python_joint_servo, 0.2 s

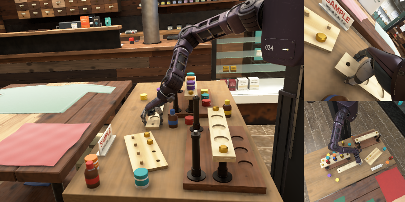R joints 53 68 -96 107 17 -58 103, 431 -340 17, 0 0 -100, 86 -51 0, 54, tips 13 5 105, 20 72 106, 6 72 105, -9 34 55, -18 33 49. Torso joints 726. Base. Camera 788 584 477, -34 -88 -34, -92 39 -7
arm.servo_j([0.923, 1.189, -1.671, 1.860, 0.304, -1.010, 1.799])
arm.gripper.move(0.054)
arm.move_thumb(0.013, 0.005, 0.105)
arm.move_index(0.020, 0.072, 0.106)
arm.move_middle(0.006, 0.072, 0.105)
arm.move_ring(-0.009, 0.034, 0.055)
arm.move_little(-0.018, 0.033, 0.049)
torso.move(0.726)
base.move(0.000, 0.000, 0.000)

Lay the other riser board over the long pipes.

arm.servo_j([0.934, 1.157, -1.650, 1.788, 0.351, -1.015, 1.809])
arm.gripper.move(0.038)
arm.move_thumb(0.014, 0.025, 0.103)
arm.move_index(0.019, 0.063, 0.105)
arm.move_middle(0.005, 0.062, 0.103)
arm.move_ring(-0.009, 0.034, 0.053)
arm.move_little(-0.018, 0.033, 0.048)
